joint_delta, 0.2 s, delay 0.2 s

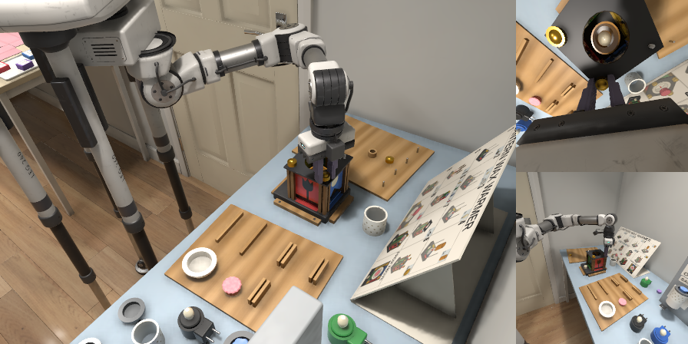R joints -30 93 78 110 83 100 157, 662 -193 144, 0 0 -100, 85 53 0, 22. Torso joints 593. Base. Camera 647 -860 754, -15 73 -66, 99 13 -8

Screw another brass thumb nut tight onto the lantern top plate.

R500503501499497498450511 B500500500
